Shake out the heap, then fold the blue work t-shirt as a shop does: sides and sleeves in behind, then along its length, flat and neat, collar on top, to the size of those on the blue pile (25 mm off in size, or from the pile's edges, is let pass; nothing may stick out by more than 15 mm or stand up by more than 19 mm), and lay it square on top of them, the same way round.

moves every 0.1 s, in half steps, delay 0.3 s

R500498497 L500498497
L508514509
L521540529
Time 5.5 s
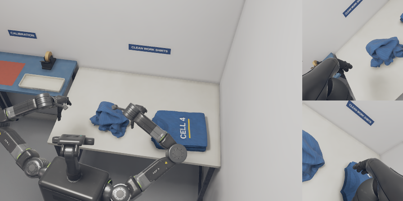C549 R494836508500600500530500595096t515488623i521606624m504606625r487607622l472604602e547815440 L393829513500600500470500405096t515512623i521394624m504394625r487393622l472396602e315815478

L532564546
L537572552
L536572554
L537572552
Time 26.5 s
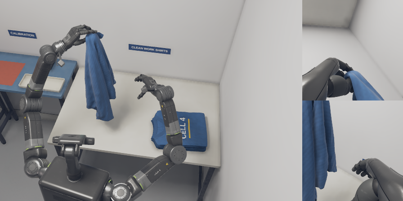C549 R497792527446581523485464592088t515495625i521598625m504598625r488599622l472597606e545819443 L439725547581534547470594483000t521435614i521415629m504458622r488431622l472428609e358798498

R501478504490508516500i500501500 L507540489500530500500
R504478505490506516500i500499500 L506538488500530500500
R503476503490506516500m500499500r500499500l500499500 L507540489500530500500
R498472507490506516500 L508548491500526500500e509538511
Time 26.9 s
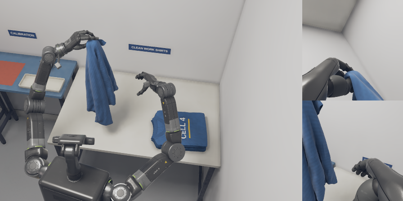C549 R497788529438576518493471595084t515498624i521597626m504597625r488598622l472597606e543816445 L440734545590534529467594490000t521435614i521415629m504458622r488431622l472428609e360806502

R492466509491504518500t500501500i500498500m500498500r500498500 L507560492500522500500
R488464510491504518500t500505501i500499500m500499500 L507566492500522500500
R486462509494504518500t500502500m500498500r500498500l500502499 L505566493500522500500
R488464510494504518500t500503500m500499500 L508566491498522501500
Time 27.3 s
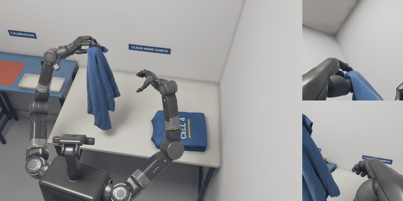C549 R497783530430570516500477597084t515497624i521596626m504596625r488597622l473594607e541813446 L442743543593534512466594496000t521435614i521415629m504458622r488431622l472428609e363813505

R489464509494504518500t500506500i500497500m500498500r500498500l499502499 L508564491498522501500
R489462509491504518500t499500500i501500500m500499500 L509564492500522500500
R488464510491504518500t500505500i500498500m500497500r500498500l499502500 L509564492500522500500
R488464510492504519500t500498500m500498500 L508566494500520500500
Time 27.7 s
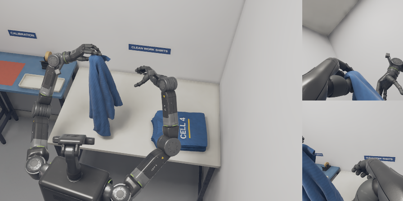C549 R495776533423562515505483598079t515501625i521595626m504594625r488595621l473592608e537810449 L443756542594534499466594501000t521435614i521415629m504458622r488431622l472428609e364823507

R486466509494504518500t500502500i500499500m500499500 L507562492500520500500
R493476503496504511500t500497500i500499500 L505540493500514500500
hold
hold
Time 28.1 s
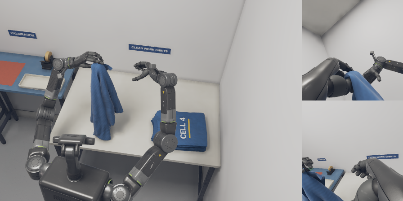C549 R492769535416553513509489599073t515504625i521593626m504592625r488593621l472593608e532805451 L445769540593534485466594505000t521435614i521415629m504458622r488431622l472428609e367833508

hold
R500498497
hold
hold
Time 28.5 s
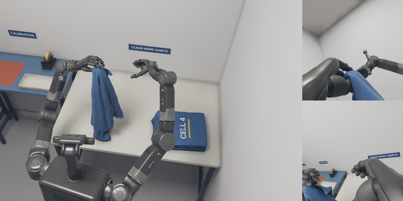C549 R491766536414549513511492599075t515502625i521592626m504592625r488593621l472594607e530804452 L445774540592534480467594508000t521435614i521415629m504458622r488431622l472428609e369836508

hold
L499498496
R501498494
L499498496
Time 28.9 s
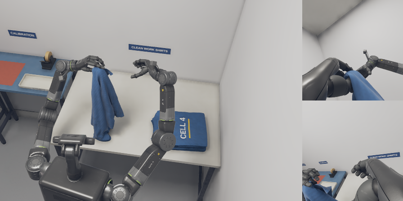C549 R491766536414549514511492599075t515502625i521592626m504592625r488593621l472594607e530803452 L445774540592534480467594507000t521435614i521415629m504458622r488431622l472428609e369836508

Le494494499
hold
hold
hold
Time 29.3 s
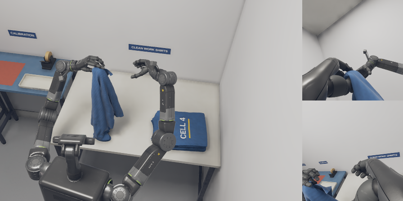C549 R491766536414549514511491599075t515502625i521592626m504592625r488593621l472594607e530804452 L445774540592534480467594507000t521435614i521415629m504458622r488431622l472428609e368836508

hold
hold
hold
hold
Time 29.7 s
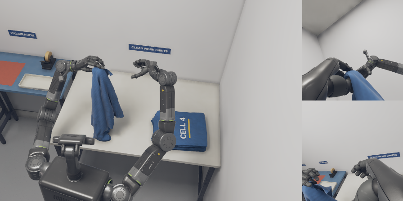C549 R491766536414549514511491599075t515502625i521592626m504592625r488593621l472594607e531804452 L445774539592534480467594507000t521435614i521415629m504458622r488431622l472428609e367836508

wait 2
R486508499498494504500t500502500i500498500m500497500r500497500l500498501 L500502490500504500500
R472518500497488505500t500503500i500499500m500499500r500494500l500496502 L500508484500508500500
R462528500495482507500t500513500i500494500m500496500 L502512483500512500500
R462528500497482505500t500502500i500497500m500496500l500495501 L502510483500512500500
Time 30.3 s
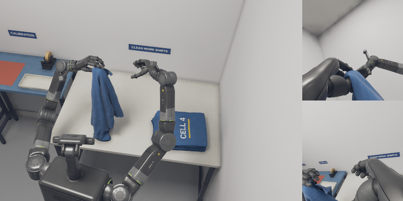C549 R491766536414549513511492599075t515502625i521592626m504592625r488593621l472594607e531804452 L445774539592534480467594507000t521435614i521415629m504458622r488431622l472428609e367836508

R462528500495484507500t500503500i500496500m500495500r500497500 L502510483500512500500
R462528500495484507500t500502500i500496500m500495500r500495500l500495500 L502510480501512502500
R462528500495484507500t500502500m500495500l500497500 L502512480501512502500
R462528500495482507500t500503500i500496500m500495500r500495500l500496500 L502510480500512500500
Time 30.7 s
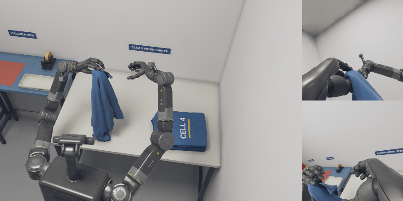C549 R485771536411546504501494600063t515510625i521588626m504588625r488587621l472589609e529807454 L445776537590534474467594510000t521435614i521415629m504458622r488431622l472428609e369837508

R462528500495482507500t500503500i500496500m500496500 L503510482500512500500
R462528500496484508500i500496500m500495500r500495500l500496500 L502510483500512500500
R462528500495484507500t500503500i500496500 L502510483500510500500
R466526499497484505500t500503500i500496500 L502510483500510500500
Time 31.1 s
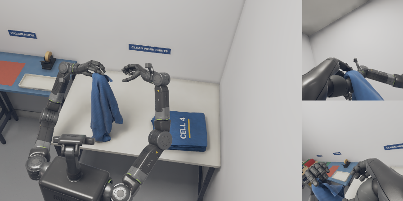C549 R477777536410542491489498599056t515511625i521583626m504581625r488581621l472583609e527811458 L446779533588534466468594513000t521435614i521415629m504458622r488431622l472428609e370839508

R476516499t500504500 L501506486
R489506496500496503500t501512498i500494499m500496499 L501502492500504500500
Rt500502500i500498500m500499500
Ri500501500m500501500
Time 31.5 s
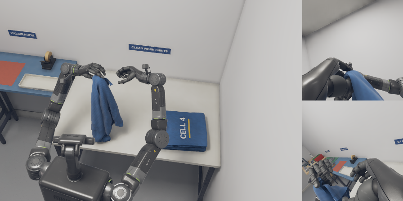C549 R470783537410538480479500598048t515515625i521578626m504577625r488577621l472580609e523815461 L446781530585534461469594515000t521435614i521415629m504458622r488431622l472428609e372841508

Ri500502500 L500496497
hold
hold
R502498499
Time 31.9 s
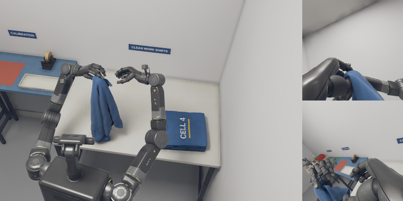C549 R470783536409537480478500598043t515518625i521576625m504576625r488577621l472580609e523816462 L446782530585534460469594515000t521435614i521415629m504458622r488431622l472428609e372841508

hold
R500498497
hold
hold
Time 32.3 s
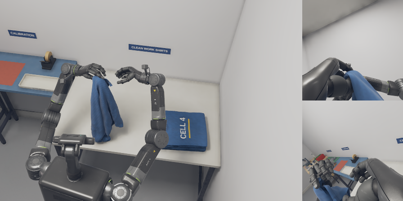C549 R470783537409537480478500598044t515518625i521576625m504577625r488577621l472580609e523816462 L446782530585534460469594515000t521435614i521415629m504458622r488431622l472428609e372841508

hold
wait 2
R500502490509506505500m500499500l500499500
R500504484520514509500i500499500r499499500
R501508479526518513500
